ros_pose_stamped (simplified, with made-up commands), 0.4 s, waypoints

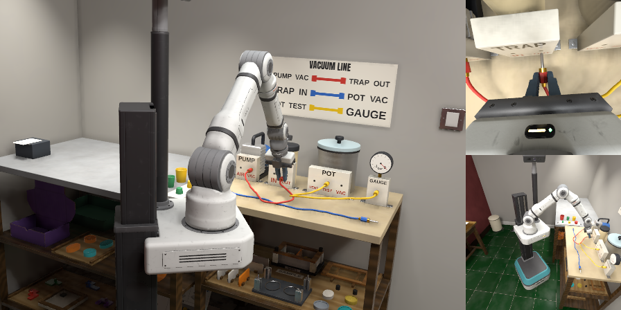R 443 523 61, 23 28 -93, 78 -63 1, 16. Base. Camera -163 -1274 636, 21 95 -25, 98 -20 4
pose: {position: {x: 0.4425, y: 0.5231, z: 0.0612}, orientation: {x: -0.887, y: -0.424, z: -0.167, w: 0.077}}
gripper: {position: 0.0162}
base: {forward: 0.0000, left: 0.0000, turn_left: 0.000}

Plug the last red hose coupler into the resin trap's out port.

pose: {position: {x: 0.4604, y: 0.5455, z: 0.0615}, orientation: {x: -0.888, y: -0.422, z: -0.167, w: 0.077}}
gripper: {position: 0.0000}
